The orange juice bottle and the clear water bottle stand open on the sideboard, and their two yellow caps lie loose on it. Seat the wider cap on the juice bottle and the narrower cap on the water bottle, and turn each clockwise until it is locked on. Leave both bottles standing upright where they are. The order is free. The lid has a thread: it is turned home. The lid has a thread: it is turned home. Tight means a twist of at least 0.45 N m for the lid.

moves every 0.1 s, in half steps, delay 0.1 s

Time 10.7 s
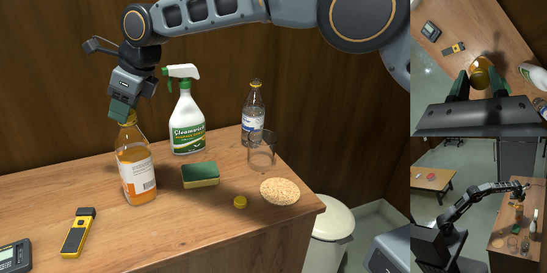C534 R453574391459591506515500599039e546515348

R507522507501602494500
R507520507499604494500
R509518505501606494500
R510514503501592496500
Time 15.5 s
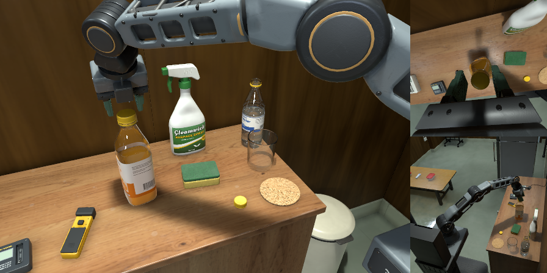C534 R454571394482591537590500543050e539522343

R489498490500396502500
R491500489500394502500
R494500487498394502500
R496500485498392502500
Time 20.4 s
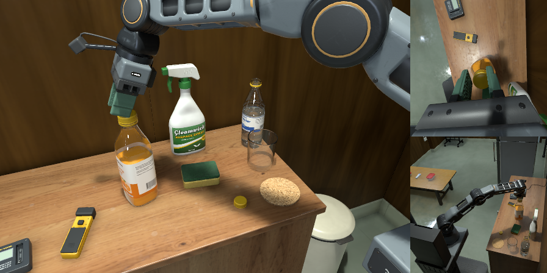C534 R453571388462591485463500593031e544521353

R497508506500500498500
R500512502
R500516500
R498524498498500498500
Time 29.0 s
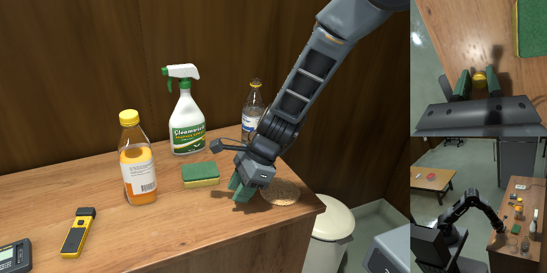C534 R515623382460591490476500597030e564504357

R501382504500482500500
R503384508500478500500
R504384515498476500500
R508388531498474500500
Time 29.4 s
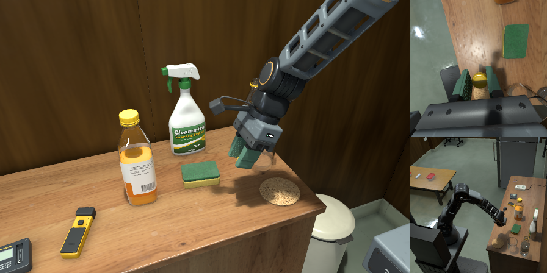C534 R515598383461591486465499594030e575493347

R511396550500472500500
R516416571500470500500
R520436590500470500500
R522460604500472500500
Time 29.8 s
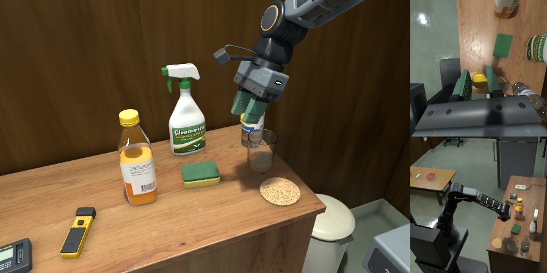C534 R518577393465591479447500585030e581490346

R524480613500474502500
R526496615500476502500
R526506615500480500500
R525510611500484500500
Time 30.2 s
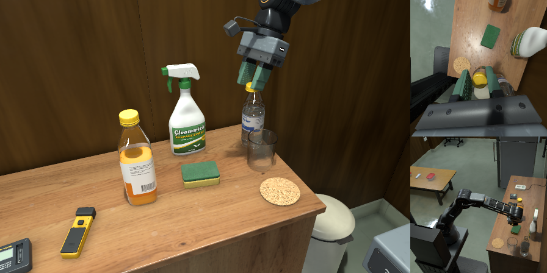C534 R524571416470591472431500573030e579499361

R524512604500488500500
R518510585500492502500
R513508564
R509504538502498500500
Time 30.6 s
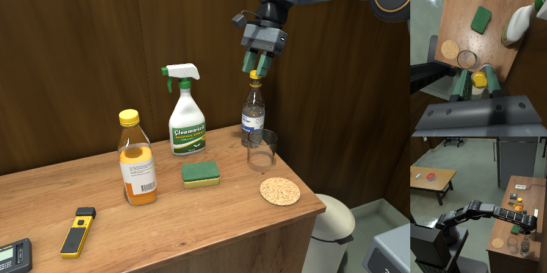C534 R529573438473591469425501566030e577516377

R503504519
R501502506
R500500502
hold
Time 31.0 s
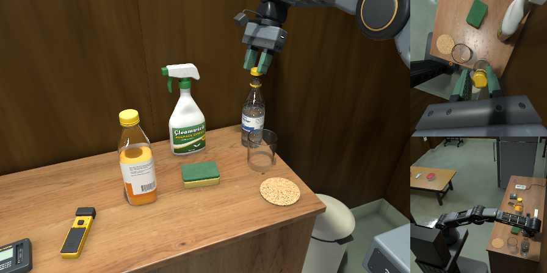C534 R530573444473591469424500565030e576522381

hold
hold
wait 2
R502504502493500507500
R503508505486500512500
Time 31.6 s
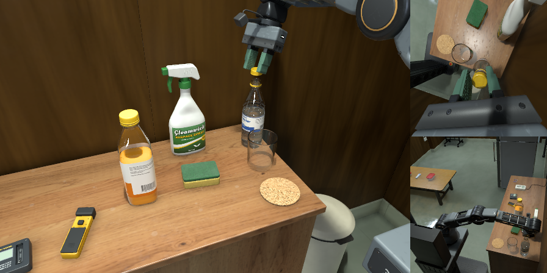C534 R530573444473591469424500565030e576522381

R505512507484500516500
R502514502484500516500
R502514500488500510500
R500512500
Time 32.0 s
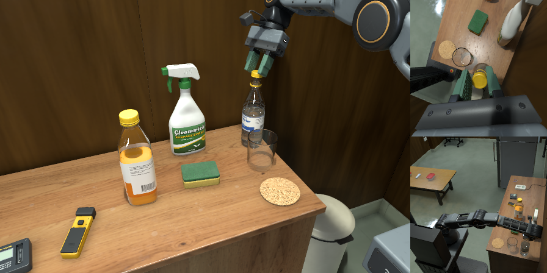C534 R531575444464584460424499565030e578529385

R496508497500500498500
R495504495505500497500
R497504495512500490500
R498506498518500484500
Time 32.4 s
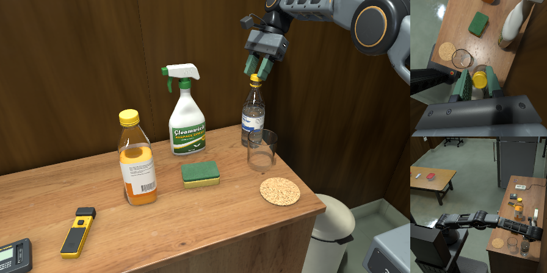C534 R530578444464584459424500565030e578530386

R498510498518500484500
R502510500512500490500
R502508502505500495500
R500506502
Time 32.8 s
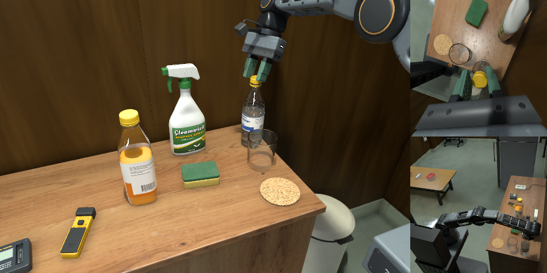C534 R530579444472591468424500565030e576524382

R500508500
hold
hold
hold
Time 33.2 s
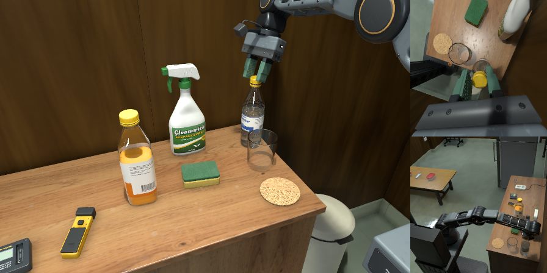C534 R530579444473591469424500565030e576524382

R498514502500524498500
R495518503498552498500
R497518508498580498500
R497518510498598498500
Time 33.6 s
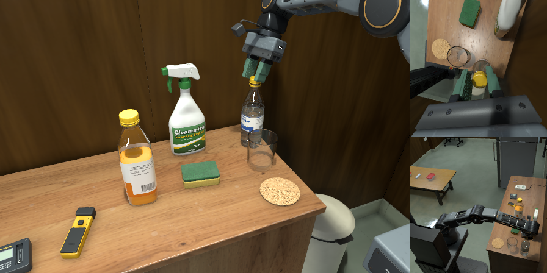C534 R529579444468591474437500578030e577520380

R499518510498606498500
R501518510499608496500
R503518510497610495500
R505520509497608495500
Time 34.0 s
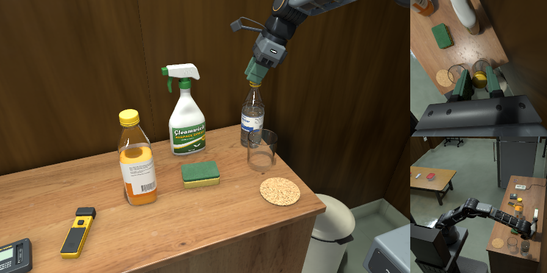C534 R529579446459591503507500600030e580507371

R507520507499602496500
R507520505499596496500
R509520505496590497500
R511520506496588497500
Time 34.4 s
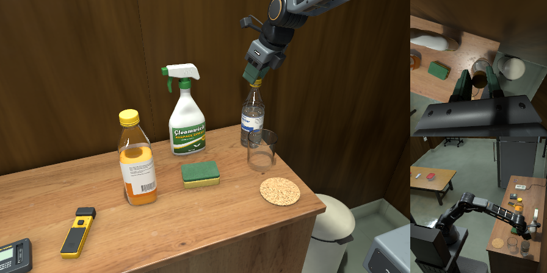C534 R530579448472591530573500568030e579501364

R512520504497590495500
R510520501497594495500
R512520500499598496500
R514520500499604494500
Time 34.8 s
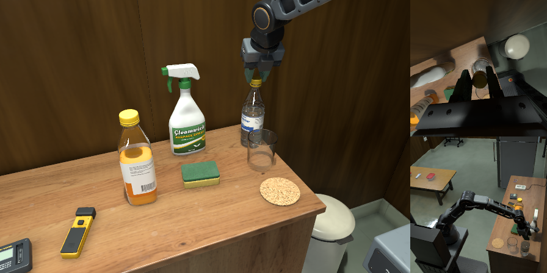C534 R531579449495591540600501510030e575502363

R514520498497608495500
R513520496497610495500
R511520493497608493500
R509518491497608493500
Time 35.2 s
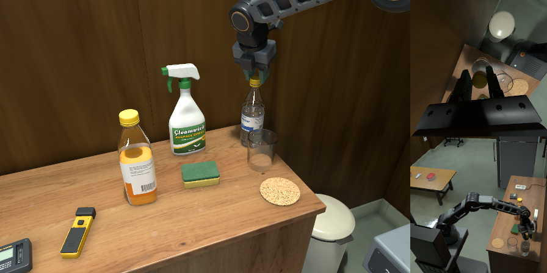C534 R533579448520592534584502445030e568509367

R509516491497608495500
R507512491497592495500
R505508493496570497515
R505506495498540498511
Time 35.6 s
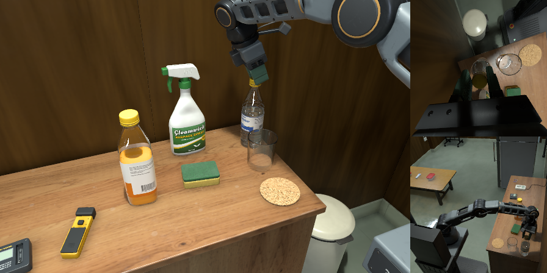C534 R534580447539592506515501401030e563524375

R505506497498516498500
hold
hold
R500500500
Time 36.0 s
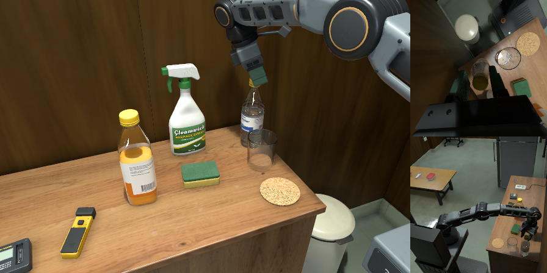C534 R535580446540591499497500400041e562528377

R500498500500498500500
R504486503500480500500
R507472505500456500500
R505476509500430502500
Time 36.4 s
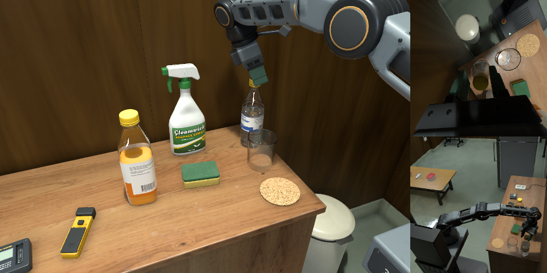C534 R535580446541591499499500400041e563527376

R500492512500412502480
R494500511500402502500
R493500509500400502500
R491498509502400502500
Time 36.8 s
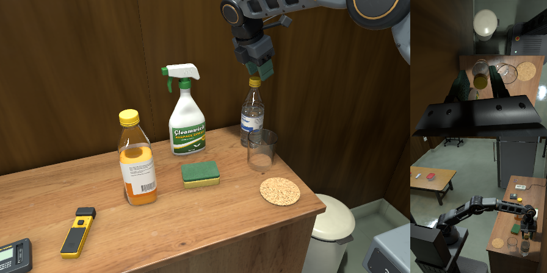C534 R535577449532592524560500420041e567513369

R489500509502400502500
R485500504500400502500
R486500502500402502500
R486498500500404502500
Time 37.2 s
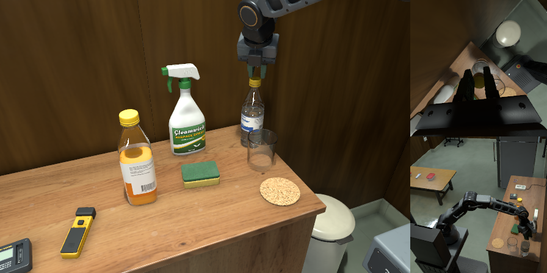C534 R533576450507592540598500481021e573504363

R488500498500406502500
R488500496500408502500
R489500494500408502500
R489498490502406502500
